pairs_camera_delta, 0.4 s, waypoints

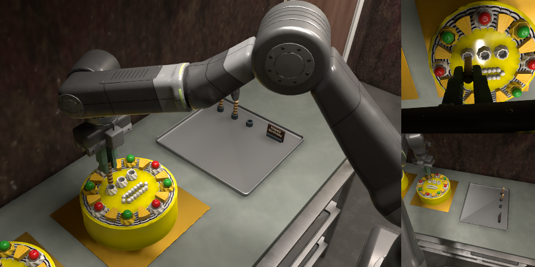R -198 67 923, -3 77 64, 64 -47 61, 12. Base. Camera 813, 3 -77 -64

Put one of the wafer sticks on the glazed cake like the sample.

position x=-1 y=+9 z=+6 grip=-1 | base forward=+0 left=+0 turn_left=+0.0
